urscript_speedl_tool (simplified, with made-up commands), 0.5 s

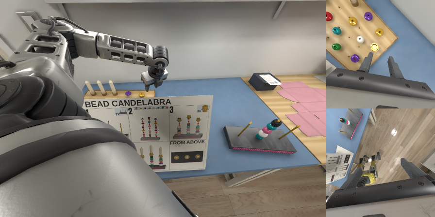R 437 -9 -76, 0 100 0, 72 0 -70, 110. L -60 374 489, -23 91 36, 83 -1 56, 44. Base. Head 44 48. Camera 514, 0 74 67, 100 0 0

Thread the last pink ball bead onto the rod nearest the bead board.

right: speedl(in_tool([0.000, 0.000, 0.000, 0.00, 0.00, 0.00]), a=5)
right: rq_move(0)
left: speedl(in_tool([0.104, -0.202, 0.087, 0.29, 0.00, -0.61]), a=5)
left: rq_move(154)
set_base([0.000, 0.000, 0.000])
set_head([0.00, 0.00])
